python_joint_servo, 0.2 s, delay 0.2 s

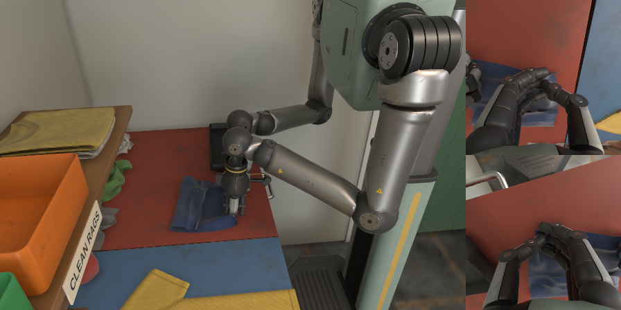R joints -3 5 -36 112 13 -106 -57, 371 -46 817, 0 3 -100, 16 99 3, 0, tips 0 -5 142, 23 2 143, 0 11 146, -23 3 144. L joints 1 10 -36 115 23 -107 -83, 403 90 838, 6 0 -100, 14 99 1, 0, tips 0 3 141, 23 -1 143, 0 -12 147, -23 -1 143. Torso joints 812. Base. Camera 444 830 1511, -5 -84 -54, -100 7 -3
right.servo_j([-0.055, 0.087, -0.624, 1.954, 0.223, -1.843, -1.000])
right.gripper.move(0.000)
right.move_thumb(0.000, -0.005, 0.142)
right.move_index(0.023, 0.002, 0.143)
right.move_middle(0.000, 0.011, 0.146)
right.move_ring(-0.023, 0.003, 0.144)
left.servo_j([0.010, 0.178, -0.624, 1.999, 0.398, -1.868, -1.453])
left.gripper.move(0.000)
left.move_thumb(0.000, 0.003, 0.141)
left.move_index(0.023, -0.001, 0.143)
left.move_middle(0.000, -0.012, 0.147)
left.move_ring(-0.023, -0.001, 0.143)
torso.move(0.812)
base.move(0.000, 0.000, 0.000)

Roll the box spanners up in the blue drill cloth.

right.servo_j([-0.028, 0.117, -0.665, 1.982, 0.216, -1.862, -0.949])
right.move_thumb(0.000, 0.005, 0.137)
right.move_index(0.023, 0.001, 0.143)
right.move_middle(0.000, 0.001, 0.143)
right.move_ring(-0.023, 0.000, 0.144)
left.servo_j([0.030, 0.187, -0.636, 2.019, 0.393, -1.887, -1.426])
left.move_thumb(0.000, -0.004, 0.137)
left.move_index(0.023, -0.002, 0.143)
left.move_middle(0.000, 0.000, 0.142)
